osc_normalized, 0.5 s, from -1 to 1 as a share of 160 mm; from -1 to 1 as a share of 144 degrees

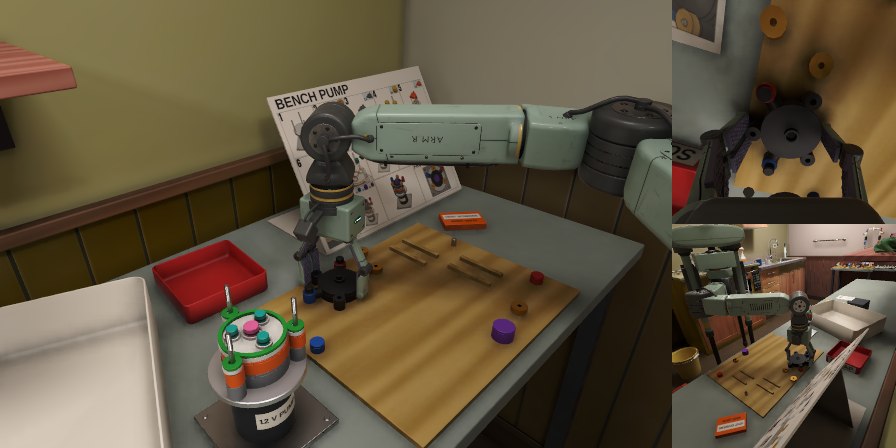R 775 141 805, 0 0 -100, -79 -61 0, 85. Base. Camera 200 349 1237, 83 -31 -47, -36 -93 -2

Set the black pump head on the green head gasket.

[-0.014, 0.013, 0.163, 0.000, 0.000, 0.000, -0.26, 0.000, 0.000, 0.000]
